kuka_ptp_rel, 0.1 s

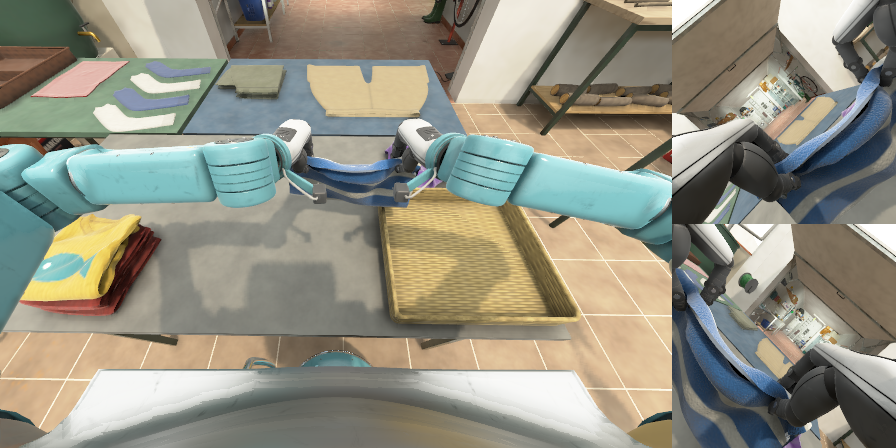R joints 77 47 -75 133 20 -80 74, 515 -127 1018, 42 8 -91, 89 16 42, 4, tips 14 32 124, 21 49 125, 4 52 126. L joints 84 34 -84 129 18 -87 82, 513 63 1018, 42 -7 -90, -89 16 -43, 5, tips 16 -33 125, 21 -52 126, 9 -53 126. Torso joints 288. Base. Head 0 56. Camera 146 0 1330, 56 0 -83, 0 -100 0

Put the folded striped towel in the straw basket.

R: PTP_REL {A1 0.02, A2 -0.06, A3 -0.01, A4 -0.02, A5 0.00, A6 -0.05, A7 0.00}
R: GRIP(0.0)
L: PTP_REL {A1 -0.01, A2 0.06, A3 0.01, A4 0.02, A5 0.00, A6 0.04, A7 0.00}
L: GRIP(0.1)
SET_base({forward 0.0, left -30.5, turn_left -0.05})
